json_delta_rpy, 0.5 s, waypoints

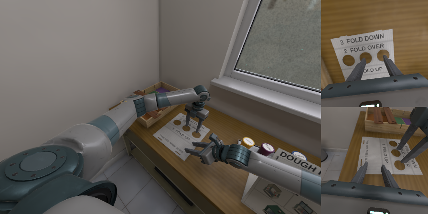R 540 130 45, 21 71 -67, 96 -28 0, 52. L 680 183 45, 0 0 -100, -17 -99 0, 67. Base. Camera 127 49 653, 63 44 -64, 57 -82 0

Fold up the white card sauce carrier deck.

{"right": {"position": {"x": -0.5, "y": -0.7, "z": -34.9}, "rotation": {"roll": 0.0, "pitch": -0.1, "yaw": -0.1}}, "left": {"position": {"x": -0.5, "y": 0.1, "z": -32.4}, "rotation": {"roll": 0.0, "pitch": -0.2, "yaw": 0.0}}, "base": {"forward": -0.1, "left": 0.0, "turn_left": 0.0}}
